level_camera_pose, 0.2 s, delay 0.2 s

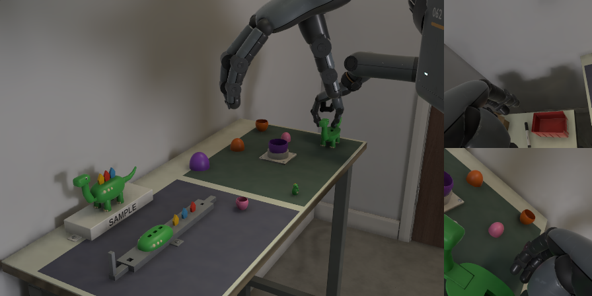R 325 574 1608, 0 100 0, -88 0 47, 27, tips 16 26 123, 26 69 124, 6 69 125, -13 40 67. L 69 176 608, 0 100 0, 100 0 8, 96, tips 17 13 122, 29 -106 123, 6 -107 125, -18 -107 121. Base. Camera 631, 0 38 93, 100 0 0
R581643652500600500412500547027t500500500i500500500m500500500r500500500 L517544402500600500600500508096t500500500i500500500m500500500r500500500 B500500500

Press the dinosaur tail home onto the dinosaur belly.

R581645652500600499412500547028t502499501i500501501 L517544403500600500600500508096
